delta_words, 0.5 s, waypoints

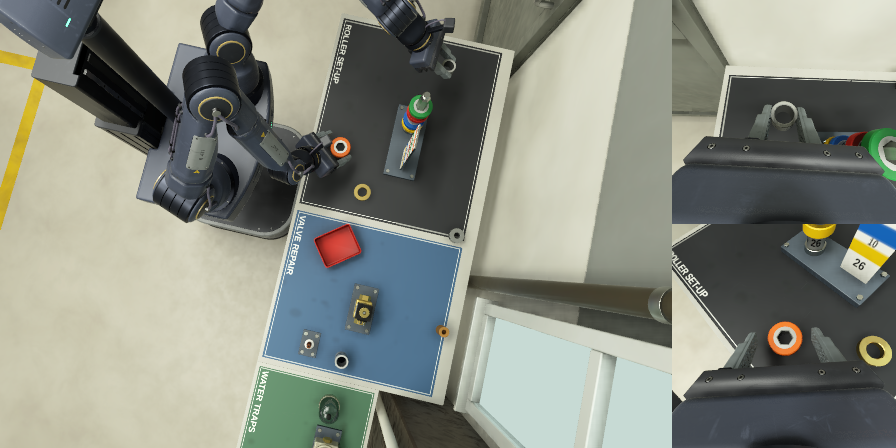R 3 1207 331, 55 71 44, 62 0 -79, 78. L 287 1090 508, 68 70 -20, -29 0 -96, 34. Base. Camera 1252, 0 100 9, 100 0 0

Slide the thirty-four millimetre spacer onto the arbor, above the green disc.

R right 0 L left 64 up 136 near 93 ccw 16 close 6 B500500500
